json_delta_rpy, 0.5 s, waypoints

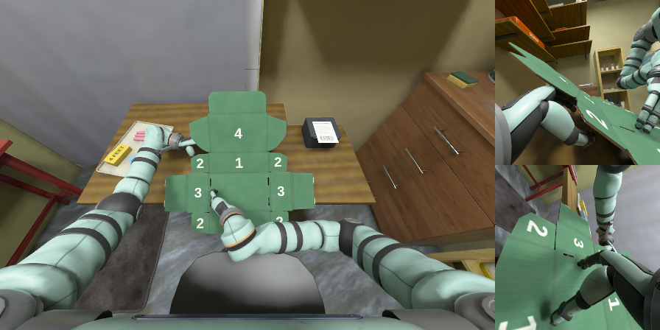R 344 73 776, 47 -14 -87, 60 78 20, 81, tips 13 -11 103, 18 88 104, 5 92 104. L 491 141 826, -54 -63 -56, -35 77 -53, 50, tips 13 -8 105, 17 -71 106, 4 -71 105. Base. Head 0 48. Camera 154 0 1317, 54 0 -84, 0 -100 0

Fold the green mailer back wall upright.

{"right": {"position": {"x": 2.6, "y": 4.4, "z": -6.5}, "rotation": {"roll": -14.4, "pitch": 11.9, "yaw": -9.9}, "thumb": {"thumb_x": 0.4, "thumb_y": 0.6, "thumb_z": 0.1}, "index": {"index_x": 0.1, "index_y": 0.3, "index_z": -0.4}, "middle": {"middle_x": -2.1, "middle_y": -2.9, "middle_z": 1.4}}, "left": {"position": {"x": -0.7, "y": 0.0, "z": -26.4}, "rotation": {"roll": 0.2, "pitch": -14.2, "yaw": -0.4}, "grip": 0.63, "thumb": {"thumb_x": 0.0, "thumb_y": -0.6, "thumb_z": 0.1}, "index": {"index_x": 1.8, "index_y": 0.7, "index_z": -1.0}, "middle": {"middle_x": 0.0, "middle_y": 0.2, "middle_z": 0.0}}, "base": {"forward": 0.1, "left": 0.0, "turn_left": 0.0}}
